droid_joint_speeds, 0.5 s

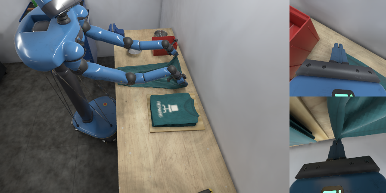R joints -2 55 49 -5 -62 7, 863 -204 956, 66 -5 -75, 8 100 0, 3. L joints -9 63 32 -23 -58 -145, 878 158 970, 66 23 -72, 33 -94 0, 2. Torso joints 600. Base. Camera 359 -1017 1991, 11 57 -81, 99 -15 3

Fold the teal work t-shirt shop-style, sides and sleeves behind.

[0.02, 0.00, 0.02, -0.04, -0.02, 0.06, 1.00, 0.00, 0.01, -0.02, -0.04, 0.00, 0.05, 1.00, 0.000, 0.000, 0.000, 0.000]
